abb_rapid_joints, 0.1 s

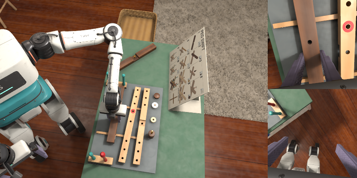R joints 115 21 -92 90 -67 97 -110, 436 -61 328, 0 0 -100, 0 -100 0, 128. L joints 87 70 -110 111 81 -69 -5, 392 352 37, 0 0 -100, 74 68 0, 39. Torso joints 374. Base. Camera 766 149 1172, -35 31 -88, 63 78 2
T_ROB_R: MoveAbsJ [114.9,21.2,-91.8,90.5,-66.7,96.9,-109.6], vmax, fine, tool0;
T_ROB_R: g_MoveTo 128.0;
T_ROB_L: MoveAbsJ [86.9,70.0,-109.6,110.6,80.6,-69.5,-4.8], vmax, fine, tool0;
T_ROB_L: g_MoveTo 39.4;
Set_torso [373.7];
Set_base [0.0,0.0,0.0];

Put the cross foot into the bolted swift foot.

T_ROB_R: MoveAbsJ [114.9,21.3,-91.7,90.6,-66.7,96.9,-109.5], vmax, fine, tool0;
T_ROB_L: MoveAbsJ [88.8,71.2,-108.1,112.2,82.1,-72.5,-5.0], vmax, fine, tool0;
T_ROB_L: g_MoveTo 29.5;
